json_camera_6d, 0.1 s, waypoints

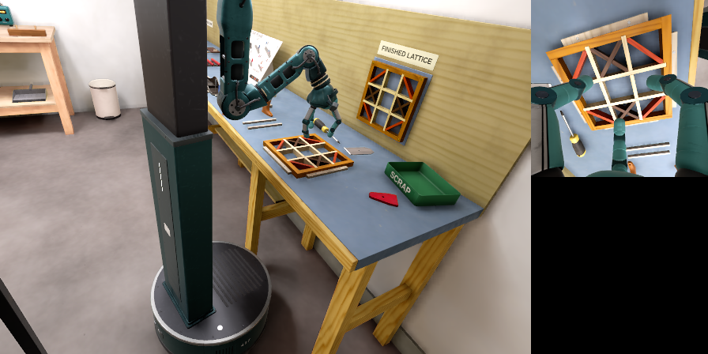R 177 -161 1017, -8 83 55, -95 -22 20, 80, tips 0 -48 153, 42 24 152, -42 24 153. Base. Camera 1393, 10 -83 -55
{"arm": {"position": [0.177, -0.161, 1.017], "rotation": [-0.293, 0.511, -0.808, -0.953, -0.223, 0.205], "gripper": 0.080, "thumb": [0.000, -0.048, 0.153], "index": [0.042, 0.024, 0.152], "middle": [-0.042, 0.024, 0.153]}, "base": [0.000, 0.000, 0.000]}

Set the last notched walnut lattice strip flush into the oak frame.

{"arm": {"position": [0.188, -0.153, 0.982], "rotation": [-0.293, 0.504, -0.813, -0.952, -0.235, 0.197], "gripper": 0.081, "thumb": [0.000, -0.048, 0.152], "index": [0.042, 0.024, 0.152], "middle": [-0.042, 0.024, 0.153]}, "base": [0.000, 0.000, 0.000]}
